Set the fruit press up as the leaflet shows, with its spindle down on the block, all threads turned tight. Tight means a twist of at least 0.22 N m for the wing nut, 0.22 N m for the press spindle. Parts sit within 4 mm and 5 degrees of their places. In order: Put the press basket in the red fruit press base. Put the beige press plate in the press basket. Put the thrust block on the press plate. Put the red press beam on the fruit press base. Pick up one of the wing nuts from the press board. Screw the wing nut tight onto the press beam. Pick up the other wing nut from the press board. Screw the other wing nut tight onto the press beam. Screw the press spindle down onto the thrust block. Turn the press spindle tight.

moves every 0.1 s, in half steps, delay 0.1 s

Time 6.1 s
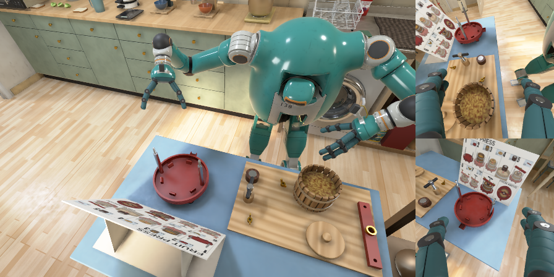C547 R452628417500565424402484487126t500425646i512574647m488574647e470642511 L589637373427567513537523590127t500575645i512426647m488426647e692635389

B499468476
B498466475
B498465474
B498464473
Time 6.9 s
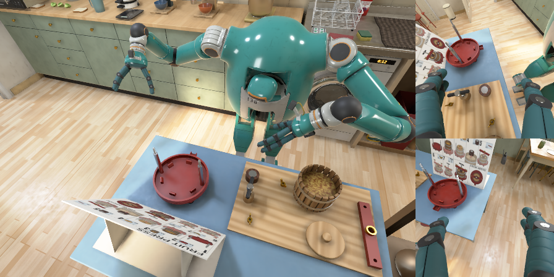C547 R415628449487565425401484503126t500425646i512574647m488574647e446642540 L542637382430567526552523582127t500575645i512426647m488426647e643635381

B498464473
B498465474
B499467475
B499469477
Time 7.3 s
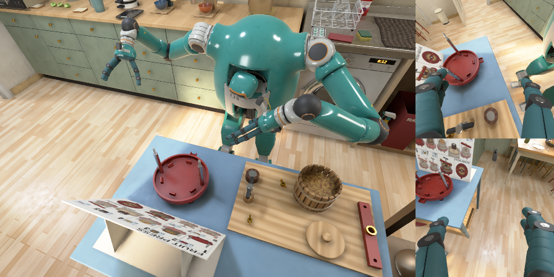C547 R400628464482565426402484510126t500425646i512574647m488574647e439642552 L522637389432567531558523578127t500575645i512426647m488426647e626635380

B499472479
B499475481
B499478483
B499481486
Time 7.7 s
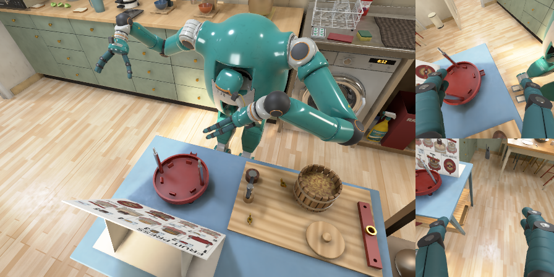C547 R387628481477565428403484518126t500425646i512574647m488574647e432642566 L503637397434567535563523574127t500575645i512426647m488426647e605635381

B499485489
B500489492
B500493495
hold
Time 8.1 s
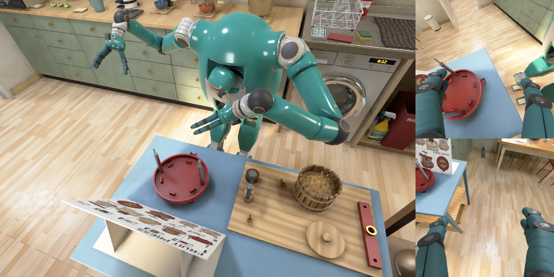C547 R381628489474565428403484521126t500425646i512574647m488574647e429642571 L495637401436567537565523572127t500575645i512426647m488426647e598635381

hold
hold
hold
hold
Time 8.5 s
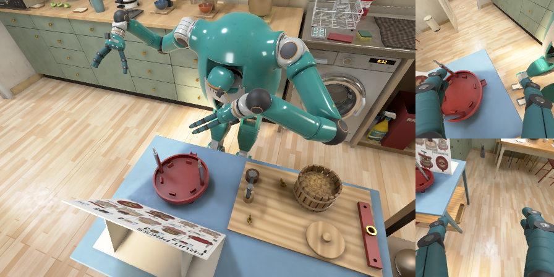C547 R381628489474565428403484521126t500425646i512574647m488574647e429642571 L495637401435567537566523572127t500575645i512426647m488426647e598635381

L504492498501498496500
L511484494503494491500
L518482489502490486500
L524486489505488480500t500496500i500504500m500504500
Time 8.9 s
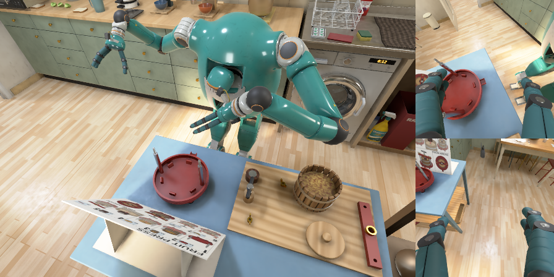C547 R381628489474565428403484521126t500425646i512574647m488574647e429642571 L496635401437568537565520574127t500575645i512426647m488426647e598633381

L529490486506486476500t500488500i500512500m500512500
L533494482506482473500t500488500i500512500m500512500
L536496482505480472500t500490500i500511500m500511500
L538496480503478470500t500493500i500511500m500511500
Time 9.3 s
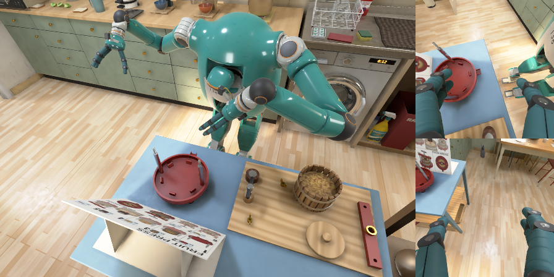C547 R381628489474565428403484521126t500425646i512574647m488574647e429642571 L503633397447578532557505582109t500563646i512438647m488438647e600623378

L538496480503478470500t500495500i500511500m500511500
L538498480502478472500t500495500i500511500m500511500
L536500482502478472500t500494500i500511500m500511500
L536500482502476472500t500492500i500511500m500511500
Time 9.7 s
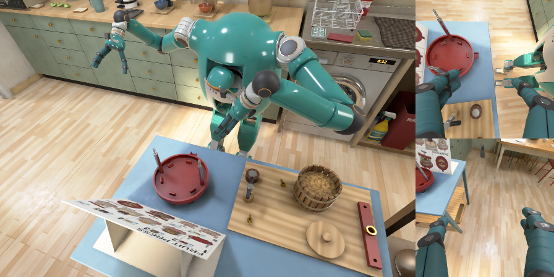C547 R381628489474565428403484521126t500425646i512574647m488574647e429642571 L511633393458587527544493590091t500557646i512450647m488450647e602617377

L536502482499476472500t500491500i500511500m500511500
L536502482498476473500t500491500i500510500m500510500
L536502482498474473500t500491500i500505500m500505500
L538500480496474475500t500491500i500503500m500503500
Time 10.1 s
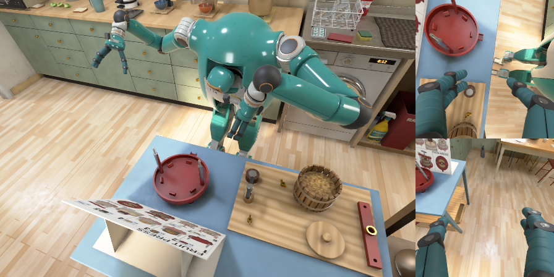C547 R381628489474565428403484521126t500425646i512574647m488574647e429642571 L520633389474595520521486597065t500546646i512464647m488464647e603609376

L536502482496474475500t500492500e510462501
L536504482493474475500t500498499i500505499m500505499e511452502
L536502482492474476500t500490498i500510498m500510498e513450504
L536502482492474476500t500496499i500502499m500502499e512454505
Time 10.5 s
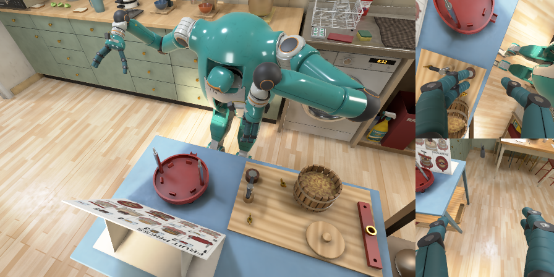C547 R381628489474565428403484521126t500425646i512574647m488574647e429642571 L528634384489599512499488599054t500538646i512467646m488467646e606600377

L538504483492474476500t500499500i500497500m500497500e509458505
L536504482491472478500i500495501m500495501e507462507
L536506482489472479500e504474504
L536502482488474478500e502474504
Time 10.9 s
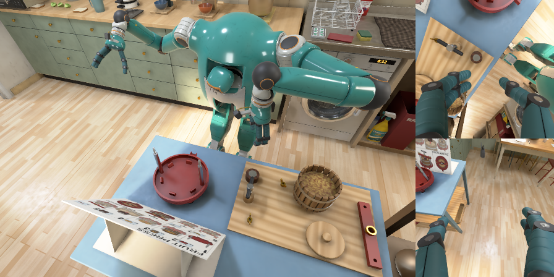C547 R381628489474565428403484521126t500425646i512574647m488574647e429642571 L536635381503600506479494598051t500535645i512467646m488467646e607594378

L538506480488474478500e502474504
L538502480484474479500e504468507
L538510483484474479500e502476504
L536506482484474479500e502476504
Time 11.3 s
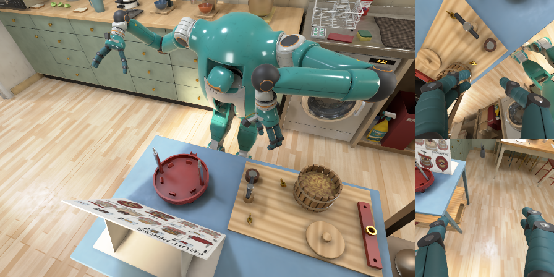C547 R381628489474565428403484521126t500425646i512574647m488574647e429642571 L544636376518598499460508591052t500535645i512466647m488467647e608588379

L536506482484474482500e500478506
L536506482481474482500e500478506
L536508482481474482500e499478504
L536508482481476482500e497482503
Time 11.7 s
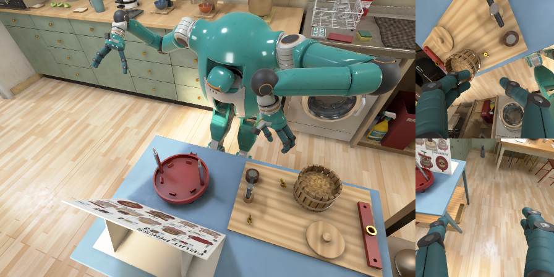C547 R381628489474565428403484521126t500425646i512574647m488574647e429642571 L553637372533594492445526579052t500535645i512466647m488466647e608583380

L536510482478476482500e496486502
L536512482478476482500e496486502
L538514483477478484500e496490502
L536518482475478485500e494492500
